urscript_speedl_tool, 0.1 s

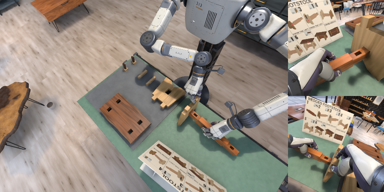R 216 762 366, 24 94 -23, -69 -1 -72, 11, tips 15 28 124, 16 64 124, 6 45 63, -10 43 56, -22 42 51. L 278 879 240, -27 90 34, 77 0 63, 24, tips 15 -26 124, 22 -65 126, 4 -65 125, -12 -64 121, -28 -63 109. Base. Camera 946, -9 88 46, 100 10 0

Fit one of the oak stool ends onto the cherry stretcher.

speedl(in_tool([0.000, 0.000, 0.000, 0.00, 0.00, 0.00]), a=5) # right
rq_move(255) # right
set_thumb([0.000, 0.000, 0.000]) # right
set_index([0.000, 0.000, 0.000]) # right
set_middle([0.000, 0.000, 0.000]) # right
set_ring([0.000, 0.000, 0.000]) # right
set_little([0.000, 0.000, 0.000]) # right
speedl(in_tool([0.027, 0.008, -0.037, 0.02, -0.39, 0.09]), a=5) # left
rq_move(231) # left
set_thumb([0.000, 0.000, 0.000]) # left
set_index([0.000, 0.000, 0.000]) # left
set_middle([0.000, 0.000, 0.000]) # left
set_ring([0.000, 0.000, 0.000]) # left
set_little([0.000, 0.000, 0.000]) # left
set_base([0.000, 0.000, 0.00])
